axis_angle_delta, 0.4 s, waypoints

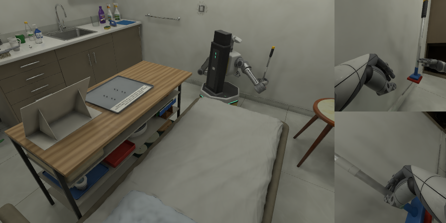R 476 -295 425, 58 81 0, 81 -58 0, 15, tips 16 34 134, 25 65 135, 8 65 134, -11 46 60. L 319 -4 386, 30 -75 -59, -89 1 -47, 12, tips 16 -37 134, 25 -65 135, 7 -65 135, -11 -43 71. Base. Camera -1852 -1837 1630, 39 72 -58, 88 -47 0

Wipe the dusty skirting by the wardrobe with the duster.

right position: 0.0 0.0 0.1; rotation: 0.68 -0.73 -0.02 0.1; gripper: 0.0; thumb: -0.3 2.7 -1.0; index: -0.2 -1.2 -0.4; middle: -0.1 -1.4 -0.6; ring: 0.0 -0.1 0.0
left position: 0.0 0.0 0.0; gripper: 1.2; thumb: 0.0 0.0 0.0; index: 0.0 0.0 0.0; middle: 0.0 0.0 0.0; ring: 0.0 0.0 0.0
base: 0.0 0.0 0.0
